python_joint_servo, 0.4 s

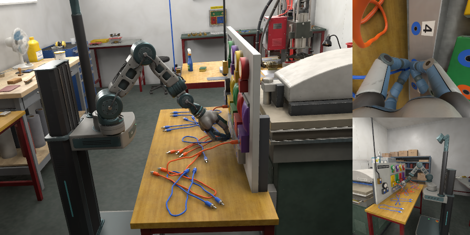R joints 67 -86 33 119 13 -15 62, 635 -57 875, 71 1 -71, 51 -70 50, 6, tips 0 -17 154, 8 0 156, 0 8 157, -18 0 154. Torso joints 584. Base. Camera 521 -1462 1522, -8 93 -36, 100 5 -7
arm.servo_j([1.167, -1.495, 0.581, 2.073, 0.230, -0.262, 1.076])
arm.gripper.move(0.006)
arm.move_thumb(0.000, -0.017, 0.154)
arm.move_index(0.008, 0.000, 0.156)
arm.move_middle(0.000, 0.008, 0.157)
arm.move_ring(-0.018, 0.000, 0.154)
torso.move(0.584)
base.move(0.000, 0.000, 0.000)

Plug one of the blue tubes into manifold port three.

arm.servo_j([1.143, -1.455, 0.617, 2.018, 0.219, -0.256, 1.058])
arm.gripper.move(0.000)
arm.move_thumb(0.000, 0.015, 0.129)
arm.move_index(-0.041, 0.000, 0.100)
arm.move_middle(0.000, -0.041, 0.100)
arm.move_ring(0.028, 0.000, 0.111)
